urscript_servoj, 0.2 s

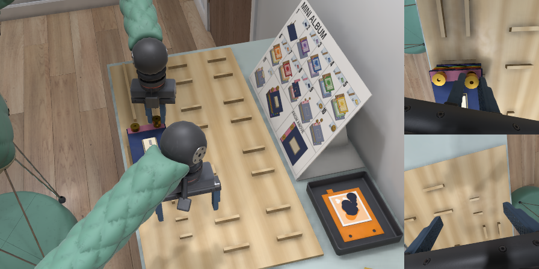R joints 98 96 -80 120 -82 105 -55, 503 -620 132, 0 0 -100, -99 17 0, 110. L joints 110 2 -98 104 -73 78 164, 548 -275 80, 0 0 -100, 91 -42 -1, 23. Torso joints 455. Camera 290 -1255 1065, 25 64 -72, 92 -39 -2
servoj([1.7045, 1.6828, -1.3961, 2.1014, -1.4305, 1.8379, -0.9663]) # right
rq_move(0) # right
servoj([1.9134, 0.0301, -1.7114, 1.8099, -1.2660, 1.3693, 2.8645]) # left
rq_move(201) # left
set_torso([0.455])

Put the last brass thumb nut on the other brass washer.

servoj([1.9080, 0.0283, -1.7218, 1.8133, -1.2745, 1.3578, 2.8921]) # left
rq_move(254) # left
